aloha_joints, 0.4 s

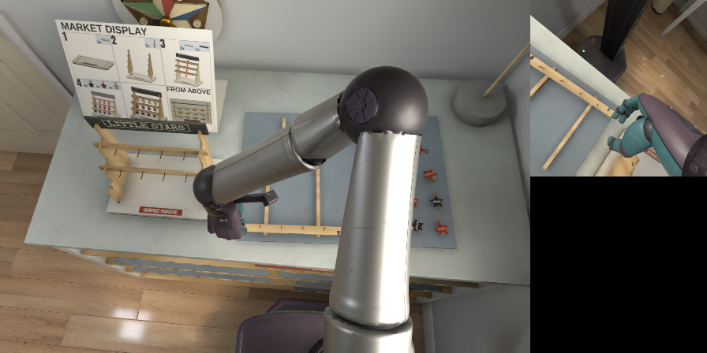R joints -1 63 47 111 -69 44 -90, 381 228 121, 57 1 -82, -82 -4 -57, 33, tips 15 23 125, 24 71 126, 7 71 125, -10 40 66, -21 39 59. Torso joints 896. Base. Camera 124 109 988, 38 7 -92, 9 -100 -4
[-0.015, 1.096, 0.827, 1.945, -1.208, 0.770, -1.576, 0.35, 0.015, 0.023, 0.125, 0.024, 0.071, 0.126, 0.007, 0.071, 0.125, -0.010, 0.040, 0.066, -0.021, 0.039, 0.059, 0.896, 0.000, 0.000, 0.000]

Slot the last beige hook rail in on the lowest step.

[0.320, 1.278, 0.898, 1.790, -0.869, 1.089, -2.176, 0.35, 0.015, 0.023, 0.125, 0.024, 0.071, 0.126, 0.007, 0.071, 0.125, -0.010, 0.040, 0.065, -0.021, 0.039, 0.058, 0.896, 0.000, 0.000, 0.000]
